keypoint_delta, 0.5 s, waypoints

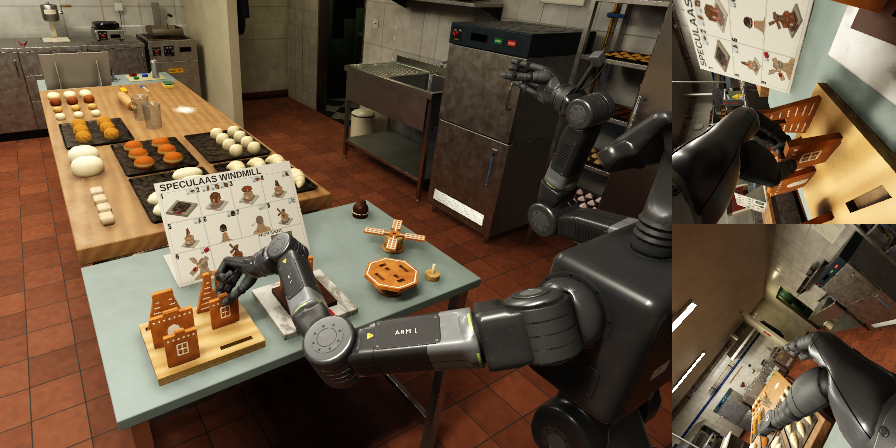R 433 197 1168, -88 -12 45, 46 -9 88, 96, tips 15 -12 123, 21 106 124, 4 106 125, -13 107 122, -28 104 102. L -243 709 902, -59 73 -36, 52 0 -85, 5, tips 15 -34 125, 24 -54 125, 7 -53 126, -9 -41 61, -21 -40 55. Base. Camera 812, 2 48 88, 100 -4 0

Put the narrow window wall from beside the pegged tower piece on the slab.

R500500500 L500486500498499505503499496t502485496i499506498m499509496r500499495l499499496 B500500500
